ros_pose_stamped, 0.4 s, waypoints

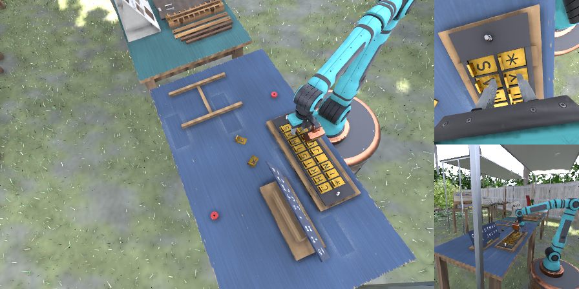R 452 54 894, 0 0 -100, -97 26 0, 42. Base. Camera 1034 403 1918, -22 -44 -87, -80 59 -10
pose: {position: {x: 0.4523, y: 0.0540, z: 0.8938}, orientation: {x: 0.610, y: -0.793, z: -0.002, w: 0.001}}
gripper: {position: 0.0424}
base: {forward: 0.0000, left: 0.0000, turn_left: 0.000}

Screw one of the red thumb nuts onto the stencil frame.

pose: {position: {x: 0.4454, y: 0.0329, z: 0.9269}, orientation: {x: 0.606, y: -0.795, z: -0.001, w: 0.000}}
base: {forward: 0.0001, left: 0.0000, turn_left: 0.000}
